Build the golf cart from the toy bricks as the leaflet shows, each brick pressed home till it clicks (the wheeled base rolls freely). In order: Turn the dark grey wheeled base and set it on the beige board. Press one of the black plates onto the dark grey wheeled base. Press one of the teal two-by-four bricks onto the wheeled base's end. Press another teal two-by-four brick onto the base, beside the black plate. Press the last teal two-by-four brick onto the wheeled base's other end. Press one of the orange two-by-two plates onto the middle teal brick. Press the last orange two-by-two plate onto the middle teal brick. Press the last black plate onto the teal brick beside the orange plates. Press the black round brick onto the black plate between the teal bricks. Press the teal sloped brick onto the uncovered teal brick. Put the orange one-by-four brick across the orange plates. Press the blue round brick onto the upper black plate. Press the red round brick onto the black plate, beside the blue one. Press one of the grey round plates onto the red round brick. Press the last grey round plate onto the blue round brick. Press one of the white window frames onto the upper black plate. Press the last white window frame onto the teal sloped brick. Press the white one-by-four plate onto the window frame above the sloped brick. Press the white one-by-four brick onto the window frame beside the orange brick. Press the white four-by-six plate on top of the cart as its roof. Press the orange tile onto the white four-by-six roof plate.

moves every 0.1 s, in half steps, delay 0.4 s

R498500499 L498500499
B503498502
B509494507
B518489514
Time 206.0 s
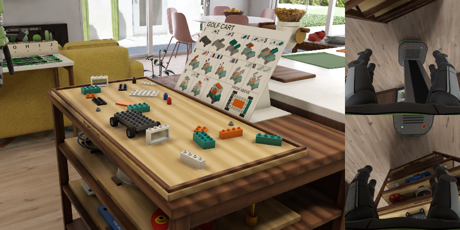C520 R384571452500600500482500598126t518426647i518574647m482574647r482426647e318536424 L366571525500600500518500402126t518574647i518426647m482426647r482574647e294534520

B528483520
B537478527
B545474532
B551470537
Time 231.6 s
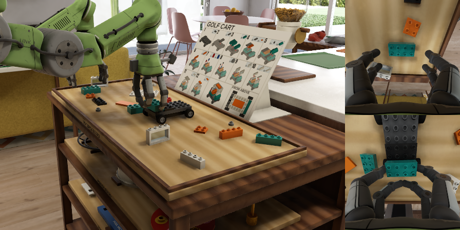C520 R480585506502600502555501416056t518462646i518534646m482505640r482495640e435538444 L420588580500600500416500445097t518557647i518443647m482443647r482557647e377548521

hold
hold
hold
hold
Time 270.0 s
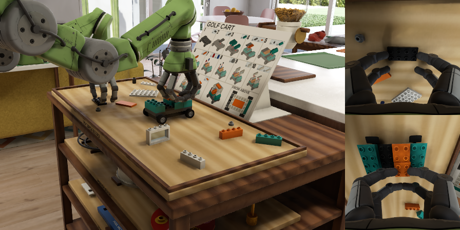C520 R503584511501600502583498555017t518484629i518517629m482506630r482494630e452544456 L439596551500600500451500587054t518535635i518465635m482465635r482536635e376550511

R497516494
R497514497
R496516499
R493524496
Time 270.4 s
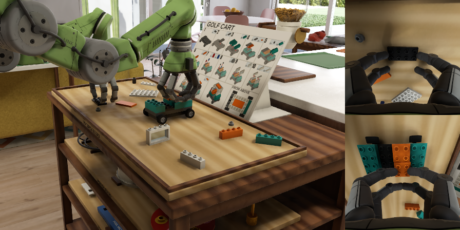C520 R503584511500600502583498555017t518484629i518517629m482506630r482494630e452544456 L439596551500600500451500587054t518535635i518465635m482465635r482536635e376550511

R493532493
R493538493493500505500
R493542493490500507500
R493542493496500499500
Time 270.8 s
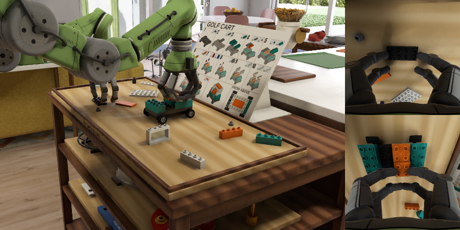C520 R503584511500600501583499555017t518484629i518517630m482506630r482494630e452543457 L440596551500600500451500587054t518535635i518465635m482465635r482536635e376550511

R491540492502500489500
R491540492498500493500
R493540493490500505500
hold
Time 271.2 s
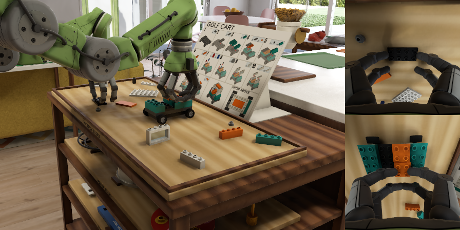C520 R503584511498600501583501555017t518484628i518517628m482506630r482494630e452543457 L439596551501600501451500587054t518535635i518465635m482465635r482536635e376550511

hold
hold
hold
R495536493
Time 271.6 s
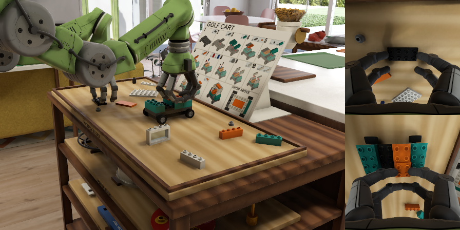C520 R502584511501600503584497555018t518484627i518518628m482506630r482494630e451544456 L439596551501600501451500587054t518535635i518465635m482465635r482536635e376550511

R497526494
R498518496
R499516499
R496518499
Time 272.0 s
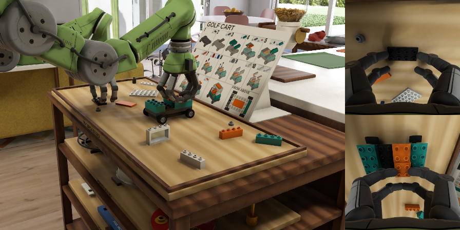C520 R503584511501600503584497555018t518484627i518518628m482506630r482494630e451544456 L439596551501600501451500587054t518535635i518465635m482465635r482536635e376550511

R493528496
R491536492496500502500
R491542492492500506500
R491546492489500509500
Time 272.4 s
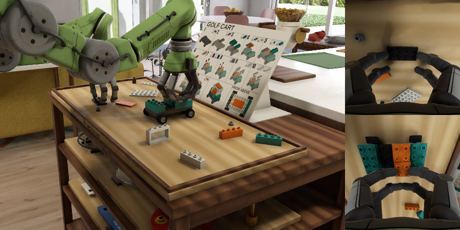C520 R503584511501600502584499555017t518484629i518517629m482506630r482494630e452543457 L440596551500600500451500587054t518535635i518465635m482465635r482536635e376550511

R493548493496500499500
R491546492502500489500
R491546492497500494500
R493544493490500505500
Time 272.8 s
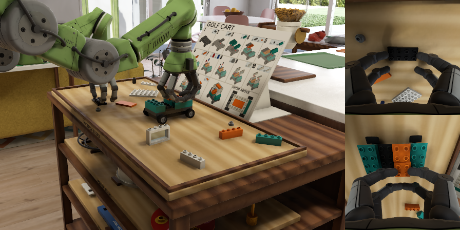C520 R503584511499600502584500555017t518484628i518517628m482506630r482494630e453543457 L439595551501600501451500587054t518535635i518465635m482465635r482536635e376550511

R495544493488498508500
hold
hold
R493544493492500500500
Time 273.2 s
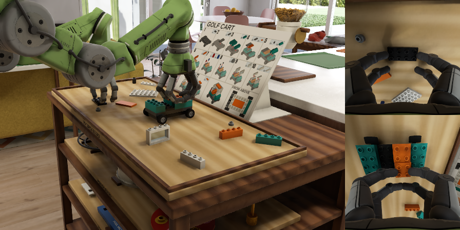C520 R503584511503600505584495555018t518485626i518518628m482506630r482494630e451545456 L439596551501600501451500587054t518535635i518465635m482465635r482536635e376550511

hold
hold
hold
hold
